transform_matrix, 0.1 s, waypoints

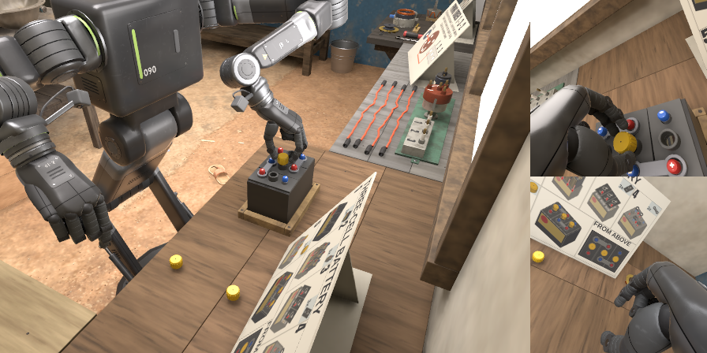R 324 -395 236, 0 0 -100, 100 0 0, 20, tips 15 22 124, 15 72 126, 6 44 74, -10 41 66, -21 39 59. L 378 65 155, 0 0 -100, -89 -46 0, 26, tips 15 -26 124, 23 -68 125, 7 -67 125, -10 -41 66, -21 -39 60. Base. Camera 780 -587 671, -46 65 -61, 81 58 2
right matrix: 0.004 1.000 0.002 0.324 1.000 -0.004 0.002 -0.395 0.002 0.002 -1.000 0.236; gripper: 0.020; thumb: 0.015 0.022 0.124; index: 0.015 0.072 0.126; middle: 0.006 0.044 0.074; ring: -0.010 0.041 0.066; little: -0.021 0.039 0.059
left matrix: 0.460 -0.888 0.002 0.378 -0.888 -0.460 -0.003 0.065 0.004 0.000 -1.000 0.155; gripper: 0.026; thumb: 0.015 -0.026 0.124; index: 0.023 -0.068 0.125; middle: 0.007 -0.067 0.125; ring: -0.010 -0.041 0.066; little: -0.021 -0.039 0.060
base: 0.000 0.000 0.000

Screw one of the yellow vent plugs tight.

right matrix: -0.007 1.000 0.004 0.324 1.000 0.007 0.001 -0.395 0.001 0.004 -1.000 0.237; index: 0.015 0.071 0.126; ring: -0.010 0.041 0.065
left matrix: 0.470 -0.882 -0.004 0.377 -0.882 -0.470 0.005 0.065 -0.007 0.001 -1.000 0.155; gripper: 0.022; thumb: 0.015 -0.028 0.124; index: 0.023 -0.064 0.125; middle: 0.007 -0.062 0.125; ring: -0.010 -0.041 0.065; little: -0.021 -0.039 0.059
